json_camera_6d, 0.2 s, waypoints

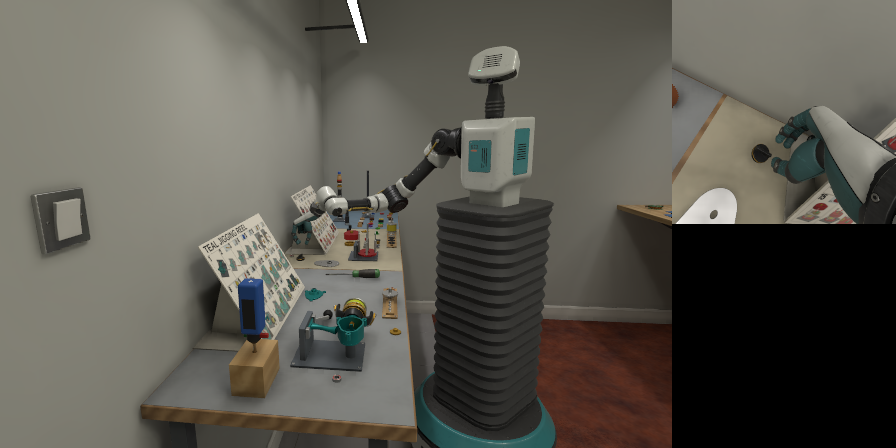R -143 74 1652, -1 97 22, -95 -8 31, 21, tips 15 28 124, 23 65 126, 6 65 125, -10 40 66, -21 39 60. Base. Camera 1300, -2 -98 -21
{"arm": {"position": [-0.143, 0.074, 1.652], "rotation": [-0.322, 0.210, -0.923, -0.947, -0.082, 0.311], "gripper": 0.021, "thumb": [0.015, 0.028, 0.124], "index": [0.023, 0.065, 0.126], "middle": [0.006, 0.065, 0.125], "ring": [-0.010, 0.040, 0.066], "little": [-0.021, 0.039, 0.060]}, "base": [0.000, 0.000, 0.000]}

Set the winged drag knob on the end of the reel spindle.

{"arm": {"position": [-0.150, 0.094, 1.653], "rotation": [-0.324, 0.205, -0.923, -0.946, -0.082, 0.314], "gripper": 0.021, "thumb": [0.015, 0.028, 0.124], "index": [0.023, 0.065, 0.126], "middle": [0.006, 0.065, 0.125], "ring": [-0.010, 0.040, 0.067], "little": [-0.021, 0.039, 0.059]}, "base": [0.000, 0.000, 0.000]}
